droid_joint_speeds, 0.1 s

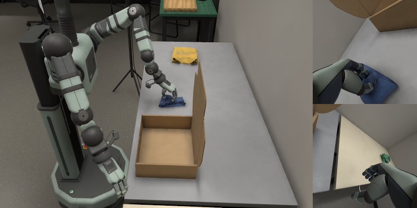R joints 166 27 -56 116 -6 2 -12, 336 -583 920, 0 1 -100, 69 -72 -1, 50, tips 13 8 104, 17 70 105, 3 71 105, -11 71 102. L joints 123 4 38 110 33 20 -4, 510 40 815, 1 0 -100, -98 21 -1, 22, tips 12 -21 105, 17 -56 105, 4 -57 105, -10 -57 102. Torso joints 651. Base. Camera 488 -1108 1702, -3 78 -63, 100 4 0

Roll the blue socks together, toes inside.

[0.00, -0.01, 0.00, 0.00, 0.00, 0.00, 0.00, 0.38, 0.000, 0.000, 0.000, 0.000, 0.000, 0.000, 0.000, 0.000, 0.000, 0.000, 0.000, 0.000, -0.04, 0.04, -0.08, 0.25, -0.10, 0.71, 0.08, 0.65, -0.001, 0.039, -0.001, 0.000, -0.035, 0.000, 0.000, -0.033, 0.000, 0.000, -0.034, 0.000, 0.000, 0.000, 0.000, 0.00]
